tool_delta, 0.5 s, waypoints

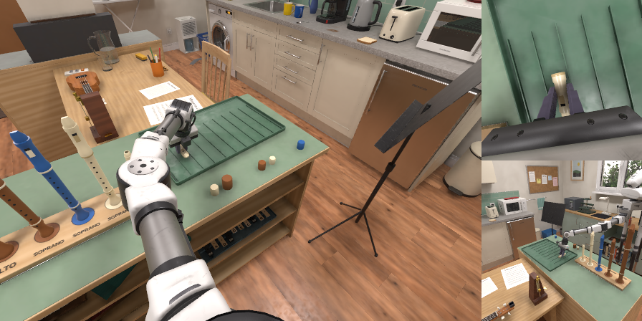R -235 613 715, -20 94 28, 81 0 59, 20. Base. Camera 644, 0 69 73, 100 0 0

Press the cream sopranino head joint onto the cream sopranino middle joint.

R511472409492514446480
